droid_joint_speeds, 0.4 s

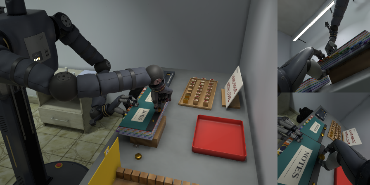R joints 75 3 -76 49 97 -62 -48, 620 84 893, 0 0 -100, 8 100 0, 10, tips 15 30 124, 15 64 125, 7 45 63, -10 43 56, -22 42 51. L joints 28 32 -90 92 -88 -90 120, 501 114 848, 99 2 -17, -17 -1 -99, 34, tips 15 -21 124, 23 -71 125, 7 -71 125, -11 -43 55, -22 -42 51. Torso joints 684. Base. Camera 846 -816 1433, -29 84 -45, 95 32 -2

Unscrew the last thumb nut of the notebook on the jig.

[-0.01, -0.01, 0.01, -0.04, 0.01, -0.01, -0.05, 0.88, 0.002, -0.044, 0.012, -0.005, 0.046, 0.013, 0.000, 0.000, 0.000, 0.000, 0.000, 0.000, 0.000, 0.000, 0.000, 0.00, 0.00, 0.00, 0.00, 0.00, 0.00, 0.00, 0.80, 0.000, -0.002, 0.000, 0.000, 0.000, 0.000, 0.000, 0.000, 0.000, 0.000, 0.000, 0.000, 0.000, 0.000, 0.000, 0.000, 0.000, 0.000, 0.000]
